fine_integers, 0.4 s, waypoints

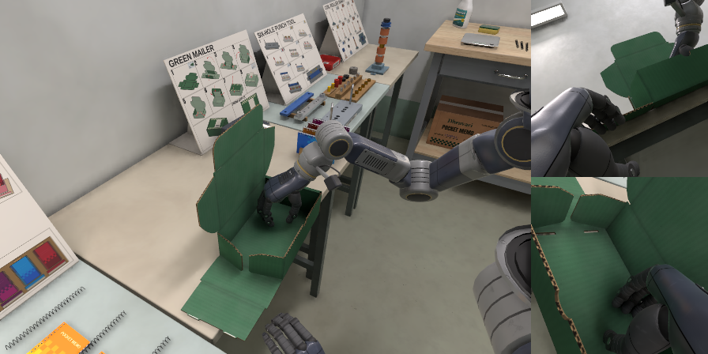R 505 -44 817, 1 0 -100, 77 64 0, 29, tips 15 25 124, 21 69 125, 4 69 125, -13 70 121, -28 72 109. L 368 176 761, 86 -39 -33, -34 5 -94, 49, tips 15 -14 124, 21 -79 126, 4 -79 125, -12 -80 122, -28 -82 109. Base. Camera 211 514 1402, 42 -69 -59, -86 -52 0
50460,-4365,81736,13314,28357,7,2927,1458,2455,12402,2074,6883,12516,369,6879,12501,-1281,6957,12130,-2772,7196,10922,36806,17615,76139,-12602,17727,-13357,4950,1496,-1444,12430,2110,-7902,12552,443,-7886,12538,-1227,-8041,12182,-2773,-8176,10894,0,0,0

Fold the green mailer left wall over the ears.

50409,-4386,80583,13278,28421,-96,2603,1564,2724,12404,2142,6788,12520,373,6857,12497,-1279,6963,12127,-2780,7210,10923,41506,17050,74518,-10933,17140,-13728,4992,1510,-1424,12431,2087,-7983,12552,442,-7810,12537,-1229,-8025,12180,-2772,-8179,10892,1,5,1
